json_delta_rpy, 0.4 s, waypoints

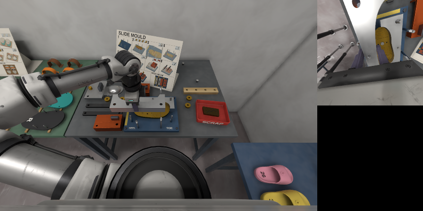R 583 101 138, 0 1 -100, 100 -1 0, 36. Base. Head 0 54. Camera 243 0 609, 58 0 -81, 0 -100 0

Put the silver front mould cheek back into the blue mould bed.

{"arm": {"position": {"x": -12.2, "y": -54.4, "z": -12.5}, "rotation": {"roll": -0.4, "pitch": -0.2, "yaw": -0.3}, "grip": 0.00}, "head": {"pan": -0.1, "tilt": 0.0}}
